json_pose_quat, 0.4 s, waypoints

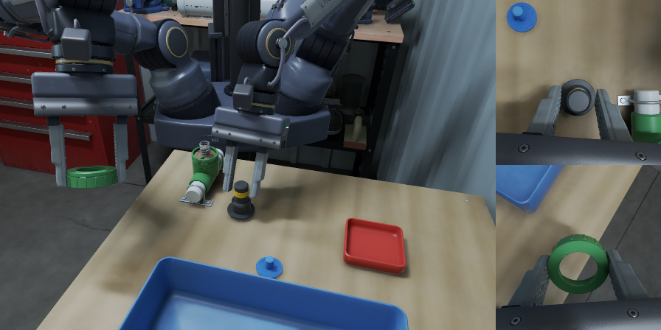R 613 -236 151, 43 -3 -90, 26 -95 16, 56. L 528 -43 54, 38 -18 -91, -43 -90 0, 35. Camera 1014 -87 433, -82 9 -57, 10 99 2
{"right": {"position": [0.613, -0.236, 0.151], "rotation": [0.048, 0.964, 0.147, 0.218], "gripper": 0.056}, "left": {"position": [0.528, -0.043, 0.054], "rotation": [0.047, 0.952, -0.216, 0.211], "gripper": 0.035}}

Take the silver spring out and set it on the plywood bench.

{"right": {"position": [0.612, -0.237, 0.151], "rotation": [0.047, 0.964, 0.151, 0.215], "gripper": 0.047}, "left": {"position": [0.507, -0.056, 0.116], "rotation": [0.048, 0.951, -0.222, 0.211]}}
